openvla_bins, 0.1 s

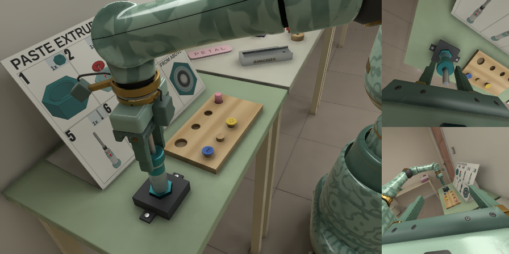R 262 -489 796, -65 58 -49, -71 -25 65, 110. L -65 45 522, 9 77 64, 28 -63 72, 47. Base. Camera 478, -9 -77 -63

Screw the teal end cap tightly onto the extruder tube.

128 128 128 128 128 128 255 128 128 128 125 96 102 109 128 128 128
